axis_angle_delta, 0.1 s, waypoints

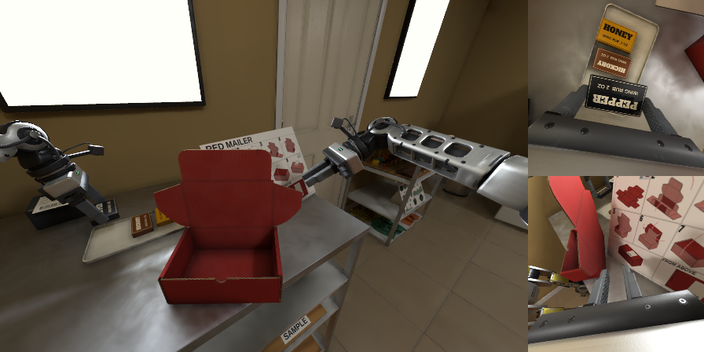R 555 -133 1045, -2 82 -58, 100 1 -1, 25. L 530 422 975, 19 -24 -95, -78 -63 0, 94. Base. Camera 133 -2 1257, 90 -2 -43, -3 -100 0

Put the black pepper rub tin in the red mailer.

right position: -0.1 0.0 0.0
left position: -4.4 -7.1 2.4; rotation: 0.02 0.03 1.00 10.2; gripper: 8.6
base: 0.0 0.0 0.0
